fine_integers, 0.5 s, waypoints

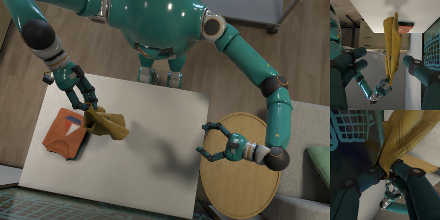R 498 -118 492, 53 44 -73, -81 0 -59, 0, tips 0 -6 145, 12 3 147, -12 1 147. L 521 251 356, -15 -85 -51, 99 -17 -1, 60, tips 0 39 145, 12 -38 146, -12 -38 146. Base. Camera 615 136 1179, -20 -4 -98, -17 99 -1
49812,-11766,49151,-18088,15612,-1616,0,0,-612,14475,1151,275,14740,-1151,137,14715,52053,25082,35612,17425,14804,-10027,6044,0,3940,14496,1151,-3834,14608,-1151,-3793,14615,0,0,0

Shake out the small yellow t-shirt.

49276,-12023,49046,-18693,14565,-2249,58,0,2428,12407,1152,-2434,13029,-1151,-2470,13080,52048,25084,35614,17425,14803,-10026,6089,0,3949,14491,1151,-3844,14600,-1152,-3802,14608,2,-45,-6
